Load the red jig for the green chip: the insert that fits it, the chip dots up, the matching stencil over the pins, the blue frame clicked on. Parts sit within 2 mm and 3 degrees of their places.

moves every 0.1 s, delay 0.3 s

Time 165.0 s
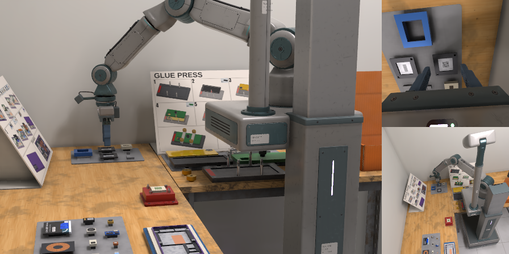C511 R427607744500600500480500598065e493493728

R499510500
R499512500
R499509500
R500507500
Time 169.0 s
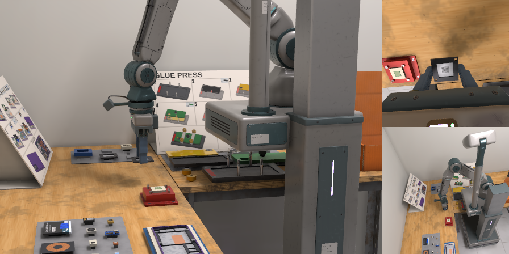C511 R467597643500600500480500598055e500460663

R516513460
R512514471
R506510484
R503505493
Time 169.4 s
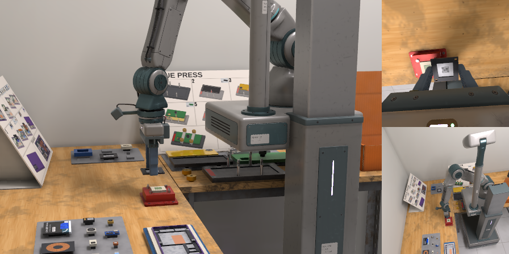C511 R475600621500600500479500598055e503462647

hold
hold
hold
R500501500
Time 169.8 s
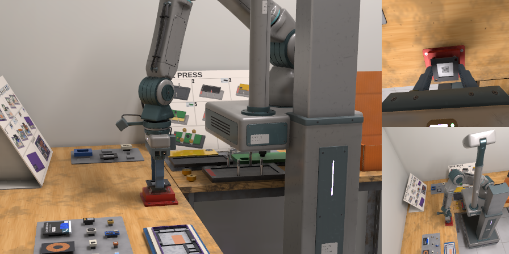C511 R479604613500600500480500598055e504466639

R500503500
R500504500
R500504500
R500504500
R500504500
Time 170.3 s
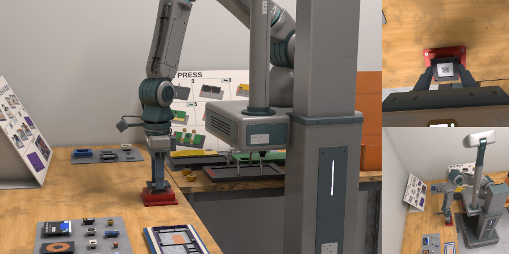C511 R479605613500600500479500598055e504467639

R501503500
hold
hold
R500500500500500500510
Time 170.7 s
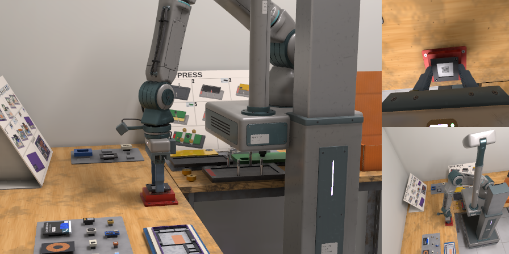C511 R479607613500600500479500598055e503468639

hold
hold
hold
hold
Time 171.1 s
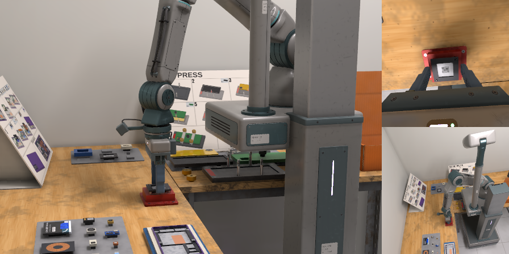C511 R479607613500600500479500598065e503468638

hold
R500491500
R499483502
R494481512
R487484524
R479487536
R474490544500500500503
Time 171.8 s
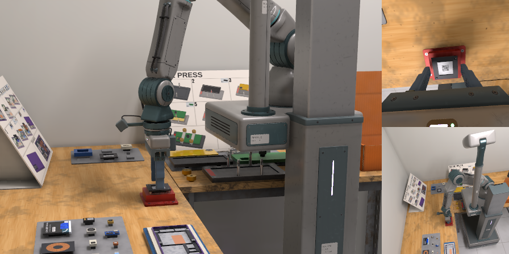C511 R479604613500600500479500598065e504465640

R472493548
R471496549
R471498549
R472499548
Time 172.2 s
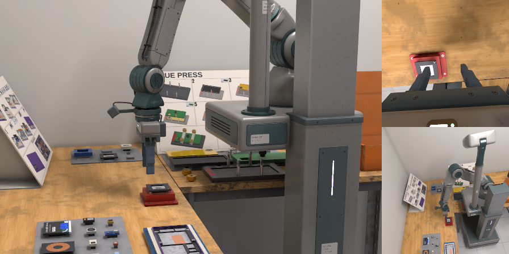C511 R469597629500600500479500598068e501461656

R472500548
R472500548
R472500549
R472500548
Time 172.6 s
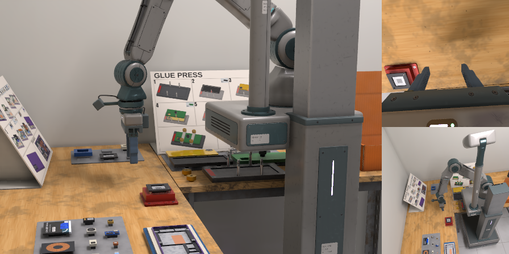C511 R458597648500600500479500598068e497462668

R472500548
R472500548
R472500549
R472500548
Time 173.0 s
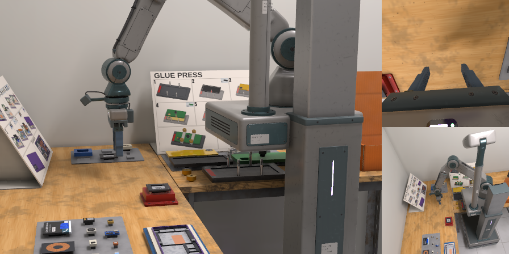C511 R444597671500600500479500598068e493467687

R471501548
R471501548
R472502548
R472504548
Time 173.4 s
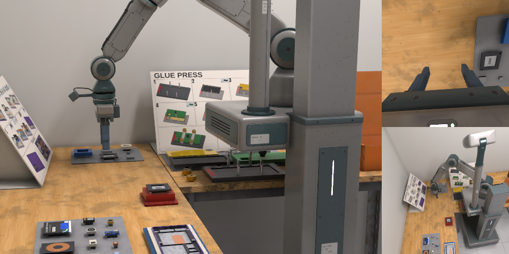C511 R432597692500600500479500598068e490474700

R472508547
R473512545
R478516538
R484517529
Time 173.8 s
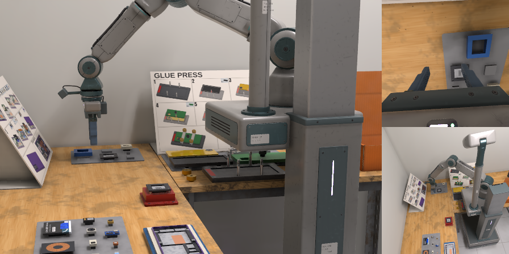C511 R421597710500600500479500598068e488483708

R491511516
R497504505
hold
hold
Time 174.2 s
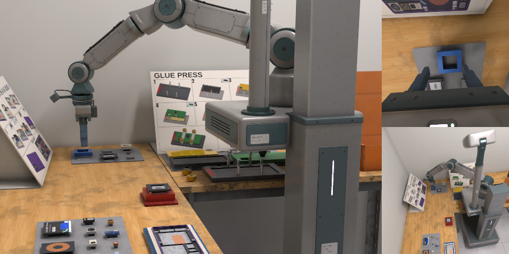C511 R411604726500600500479500598068e485498715

R500505500
R500509500
R500513499
R500513500
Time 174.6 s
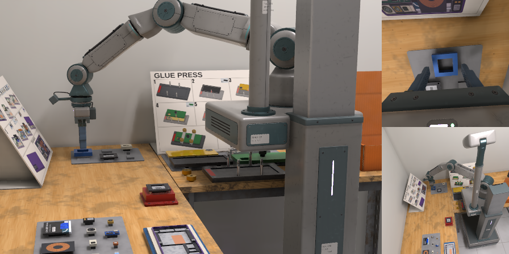C511 R410605727500600500479500598068e484501715

R500509500
R500505500
hold
hold
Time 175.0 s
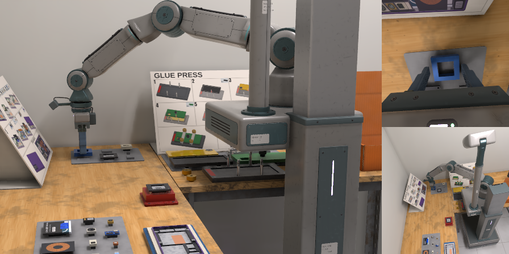C511 R410610727500600500479500598068e483504715

R500499500500500500480
hold
hold
hold
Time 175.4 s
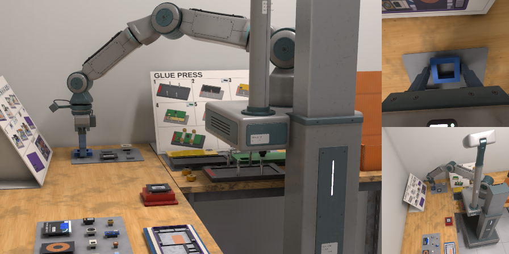C511 R410611727500600500479500598068e483505715

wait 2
R501492500
R502484498
R506478490
R512477480
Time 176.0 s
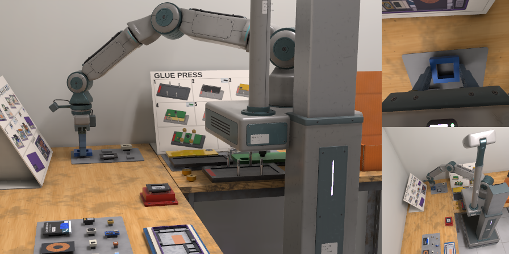C511 R410611727500600500479500598057e483505715

R519479468
R525482458
R528487453
R529492452
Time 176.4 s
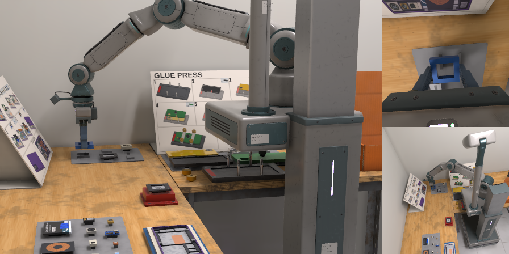C511 R412603723499600500479500598057e485495714

R530496451
R530498451
R529498452
R528499452
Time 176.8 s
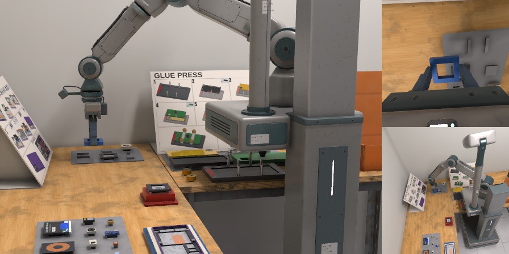C511 R425597701499600500479499598057e489476702

R529499451
R529499451
R529499452
R529500452
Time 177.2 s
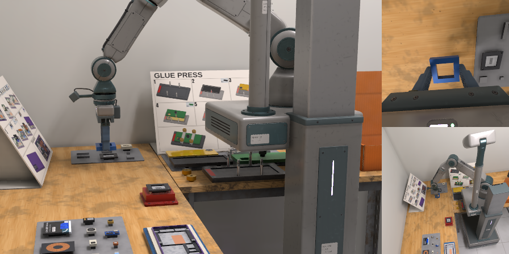C511 R438597681500600500479500598057e492468690

R529500451
R529499451
R529500452
R529500452
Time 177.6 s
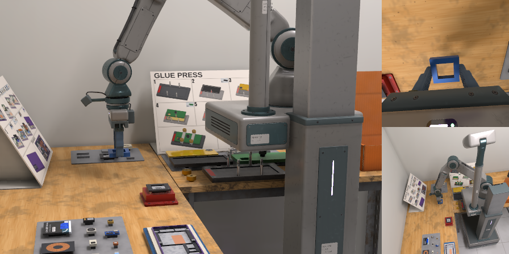C511 R449597662500600500479500598057e494465679

R528501451
R529503451
R529506452
R528509454
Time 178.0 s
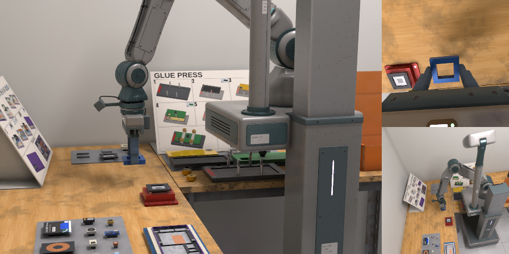C511 R463597639500600500479500598057e500461659

R523511462
R516512472
R509509484
R504504493
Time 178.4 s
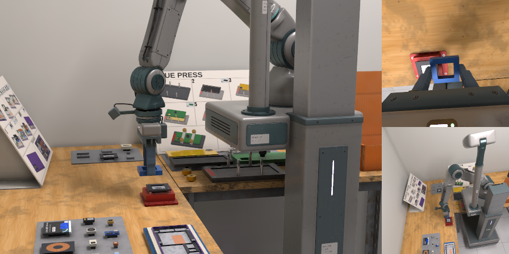C511 R476600619500600500479500598057e504463644

hold
hold
hold
R501502500
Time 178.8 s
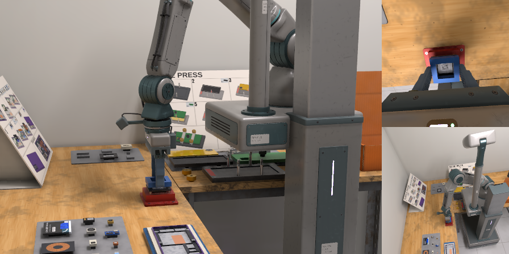C511 R479603613500600500479500598057e505465640

R501504501
R500505501
R500506500
R500507500
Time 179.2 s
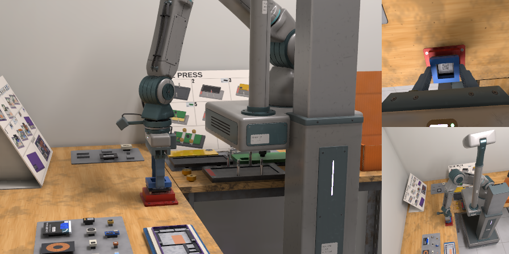C511 R479604613500600500479500598057e504465640

R501509500
R501511500
R501513500
hold
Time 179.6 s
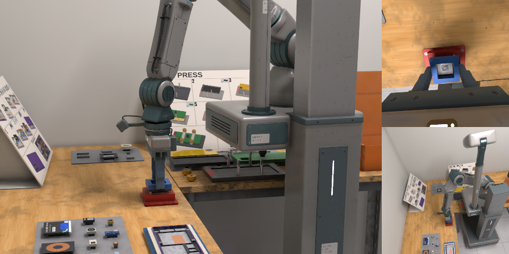C511 R479605613500600500479500598057e504466639

R501513500
hold
hold
R501509500
R501506500
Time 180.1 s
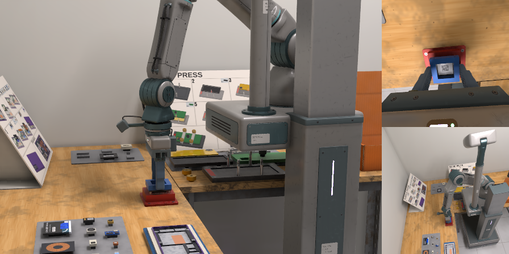C511 R479605613500600500479500598057e504467639

R501503500
R501499500
hold
hold
R501499500500500500510
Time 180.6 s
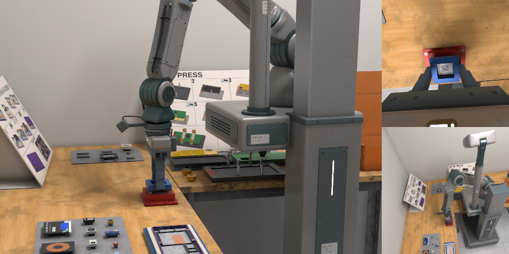C511 R479605613500600500479500598057e504466639

hold
hold
hold
R500498500
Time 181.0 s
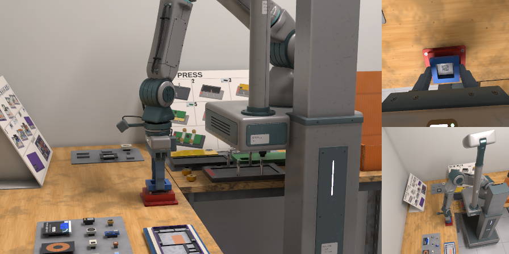C511 R479605613500600500479500598067e504466639

R500490500
R500480500
R500465500
R500454501
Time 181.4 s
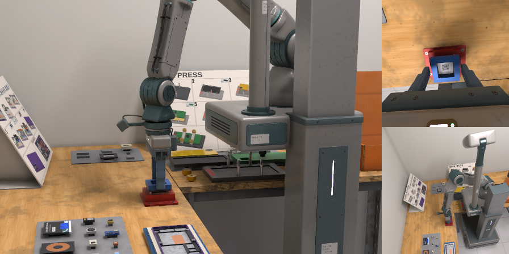C511 R479604613500600500479500598067e504466639

R500453501
R500460500
R500476499
hold
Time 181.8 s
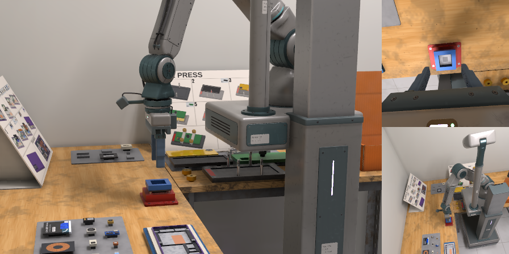C511 R479586613500600500479500598067e513453647

R500500500
hold
hold
hold
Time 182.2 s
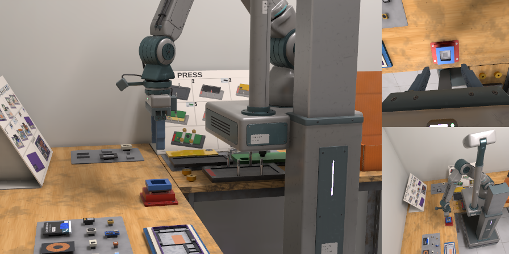C511 R479580613500600500479500598067e516450649

hold
hold
hold
hold
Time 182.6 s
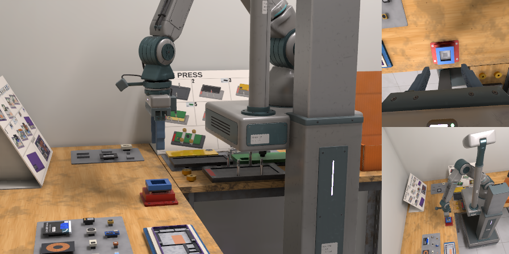C511 R479580613500600500479500598067e516450649

hold
hold
hold
hold
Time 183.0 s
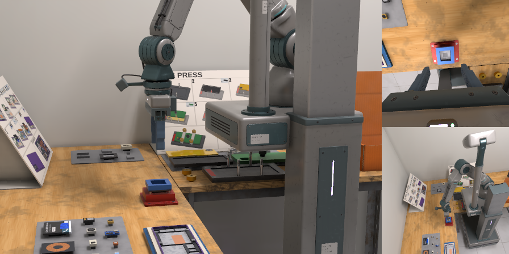C511 R479580613500600500479500598067e516450649

done
